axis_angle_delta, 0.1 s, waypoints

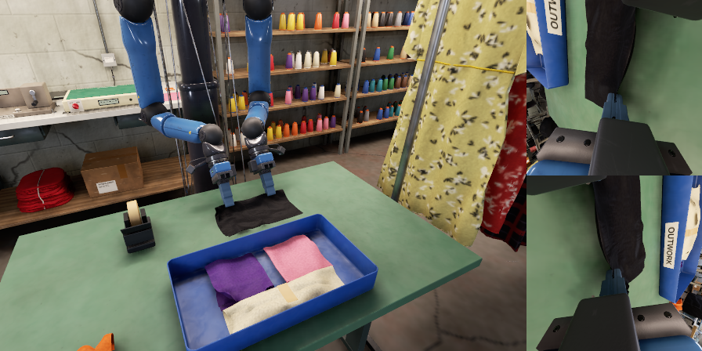R 495 -80 29, 61 0 -79, 79 0 61, 2. L 495 65 30, 61 0 -80, -80 0 -61, 2. Base. Camera 1226 -292 548, -79 36 -49, 42 91 -1

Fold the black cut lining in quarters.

right position: -0.7 -0.1 -0.6; rotation: -0.03 -1.00 0.02 2.0; gripper: 0.3
left position: -0.9 0.0 -0.6; rotation: -0.17 -0.99 -0.02 1.8; gripper: 0.3
base: 0.0 0.0 0.0
